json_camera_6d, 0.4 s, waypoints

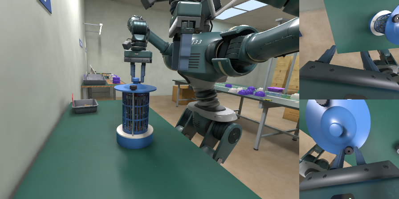R -52 -88 632, -4 97 24, -97 -10 21, 31. L 73 -85 356, -4 97 23, -1 -23 97, 80. Base. Camera 320, 4 -97 -24
{"right": {"position": [-0.052, -0.088, 0.632], "rotation": [-0.228, 0.224, -0.947, -0.973, -0.097, 0.211], "gripper": 0.031}, "left": {"position": [0.073, -0.085, 0.356], "rotation": [-0.999, -0.040, -0.019, -0.009, -0.228, 0.974], "gripper": 0.080}, "base": [0.000, 0.000, 0.000]}

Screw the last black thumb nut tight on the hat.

{"right": {"position": [-0.052, -0.087, 0.631], "rotation": [0.578, 0.218, -0.786, -0.814, 0.100, -0.572], "gripper": 0.031}, "left": {"position": [0.073, -0.085, 0.356], "rotation": [-0.999, -0.040, -0.019, -0.009, -0.228, 0.974], "gripper": 0.080}, "base": [0.000, 0.000, 0.000]}
